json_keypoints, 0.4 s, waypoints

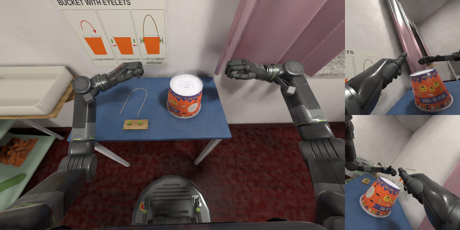R 543 -240 149, 8 76 -65, 14 64 76, 0, tips 65 96 80, 22 61 91, 5 61 95, -12 58 91, -29 52 78. L 549 104 152, 7 -87 -49, -35 43 -83, 0, tips 64 -96 80, 23 -61 91, 5 -62 95, -12 -57 90, -29 -52 78. Base. Head -2 47. Camera 158 -3 491, 54 -2 -84, -3 -100 0
{"right": {"points": [533.5, -330.6, 227.1, 541.2, -246.0, 141.8, 543.9, -233.3, 157.0], "thumb": [64.5, 95.6, 79.6], "index": [22.2, 60.5, 91.3], "middle": [4.5, 61.3, 95.4], "ring": [-12.2, 57.7, 90.5], "little": [-29.3, 52.3, 77.6]}, "left": {"points": [539.9, 208.0, 210.7, 545.3, 107.9, 144.0, 552.2, 99.2, 160.6], "thumb": [64.3, -95.8, 79.8], "index": [22.8, -60.7, 91.2], "middle": [4.6, -62.0, 95.4], "ring": [-12.5, -57.3, 90.5], "little": [-29.3, -52.3, 77.6]}, "base": [0.0, 0.0, 0.000], "head": [-0.028, 0.822]}

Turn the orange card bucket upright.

{"right": {"points": [545.4, -314.7, 169.7, 553.5, -230.2, 84.3, 556.3, -217.5, 99.5], "thumb": [64.0, 95.4, 79.6], "index": [22.2, 61.2, 91.7], "middle": [4.5, 61.8, 95.9], "ring": [-12.2, 58.2, 91.0], "little": [-29.3, 52.6, 78.4]}, "left": {"points": [550.0, 161.5, 169.3, 556.3, 76.4, 84.4, 558.7, 63.7, 99.7], "thumb": [64.0, -96.0, 79.9], "index": [22.4, -61.3, 91.7], "middle": [4.6, -61.5, 95.8], "ring": [-12.5, -57.8, 91.0], "little": [-29.3, -52.6, 78.4]}, "base": [0.0, -0.2, 0.000], "head": [-0.027, 0.820]}
